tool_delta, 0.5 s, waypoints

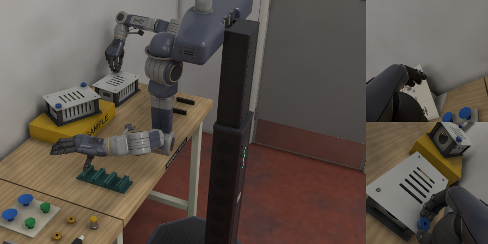R -279 1054 2130, 0 100 0, -38 0 -93, 21, tips 14 29 124, 24 65 125, 6 66 125, -10 41 59, -21 40 54. L -322 933 1234, -64 77 4, 77 64 -4, 96, tips 15 12 123, 21 -106 124, 4 -106 125, -13 -107 122, -28 -104 102. Base. Camera 2009, 2 54 84, 100 -4 0

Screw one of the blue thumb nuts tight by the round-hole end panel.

R501499501500500566481t503517495i499493498m500493497r500500500l500500501 L500500499500500500500 B500500500
